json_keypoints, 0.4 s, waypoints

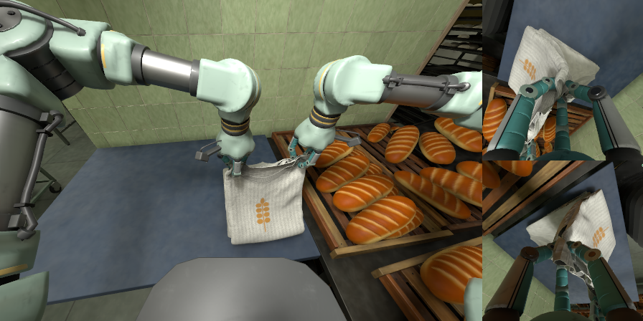R 471 -183 291, 17 3 -99, -62 78 -9, 4, tips 0 -9 147, 8 7 149, -10 4 148. L 441 16 291, 17 3 -99, 35 93 9, 6, tips 0 10 147, 13 -4 148, -8 -6 148. Base. Head 0 42. Camera 110 -1 620, 74 0 -67, 0 -100 0
{"right": {"points": [451.1, -186.3, 409.4, 478.9, -192.7, 292.3, 463.9, -173.8, 290.2], "thumb": [0.0, -9.1, 147.3], "index": [7.6, 7.4, 149.4], "middle": [-10.0, 3.7, 148.3]}, "left": {"points": [420.8, 12.1, 409.5, 445.2, 27.8, 292.3, 436.0, 3.3, 290.1], "thumb": [0.0, 9.9, 146.8], "index": [13.4, -4.0, 148.0], "middle": [-7.6, -5.8, 148.1]}, "base": [0.0, 0.0, 0.000], "head": [0.000, 0.735]}

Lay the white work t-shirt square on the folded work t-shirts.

{"right": {"points": [573.9, -166.9, 297.0, 591.5, -177.1, 177.8, 573.8, -155.0, 176.7], "thumb": [0.0, 6.3, 138.8], "index": [-14.3, -8.2, 134.1], "middle": [11.9, -6.6, 134.1]}, "left": {"points": [543.0, 32.8, 296.9, 555.2, 42.9, 177.6, 547.9, 24.3, 176.9], "thumb": [0.0, -3.9, 139.4], "index": [-8.0, 4.3, 135.8], "middle": [11.7, 7.5, 134.5]}, "base": [0.1, 0.0, 0.000]}
